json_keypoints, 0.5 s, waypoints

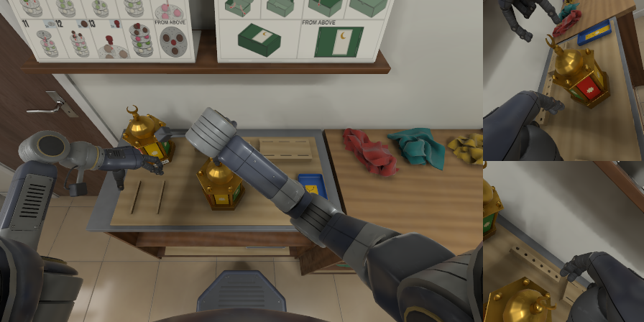R 465 70 321, 2 -1 -100, 100 1 2, 76, tips 15 1 125, 24 92 125, 6 92 126, -10 41 63, -22 39 59. L 405 300 249, 0 0 -100, -50 87 0, 96, tips 15 13 123, 23 -104 125, 6 -106 125, -10 -40 66, -21 -39 59. Base. Head 0 57. Camera 103 3 819, 54 0 -84, 0 -100 0
{"right": {"points": [463.2, 70.7, 441.1, 417.3, 69.3, 320.3, 513.1, 70.1, 321.9], "thumb": [14.5, 1.4, 124.8], "index": [23.8, 91.9, 125.4], "middle": [6.4, 92.4, 125.6], "ring": [-9.9, 40.7, 63.2], "little": [-21.6, 39.0, 58.6]}, "left": {"points": [405.5, 300.6, 369.2, 376.2, 350.7, 249.2, 433.7, 249.9, 249.2], "thumb": [15.0, 12.7, 122.9], "index": [23.3, -104.2, 124.8], "middle": [6.3, -106.0, 125.3], "ring": [-9.7, -40.5, 66.1], "little": [-21.1, -39.1, 59.3]}, "base": [0.0, 0.0, 0.000], "head": [0.000, 1.001]}

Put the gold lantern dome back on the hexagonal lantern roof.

{"right": {"points": [446.6, -20.5, 451.2, 399.4, -29.0, 331.1, 494.1, -13.8, 331.2], "thumb": [14.6, 1.4, 124.8], "index": [23.7, 92.2, 125.3], "middle": [6.4, 92.7, 125.6], "ring": [-9.9, 40.7, 65.2], "little": [-21.3, 39.1, 58.5]}, "left": {"points": [405.2, 300.1, 369.4, 376.5, 350.5, 249.4, 433.1, 249.3, 249.4], "thumb": [15.1, 13.3, 122.6], "index": [23.4, -105.9, 124.2], "middle": [6.3, -106.2, 125.2], "ring": [-9.8, -40.5, 65.6], "little": [-21.5, -39.1, 59.0]}, "base": [-0.2, 0.2, 0.000]}
